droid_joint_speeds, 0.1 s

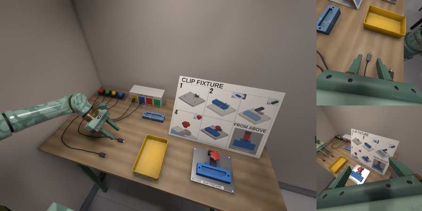R joints 10 54 31 141 -126 99 -32, 391 -300 359, 69 48 -54, 61 -78 9, 110. L joints 44 67 -59 89 -87 75 -106, 424 323 60, 2 -64 -77, -100 -3 0, 42. Torso joints 388. Base. Head 16 43. Camera 129 23 580, 70 20 -68, 27 -96 0

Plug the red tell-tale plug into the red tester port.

[-0.01, 0.00, 0.02, 0.00, 0.00, 0.01, -0.01, 0.00, -0.02, 0.01, -0.01, 0.03, -0.01, -0.02, -0.02, 0.62, 0.000, 0.000, 0.000, 0.00, 0.00, 0.00]
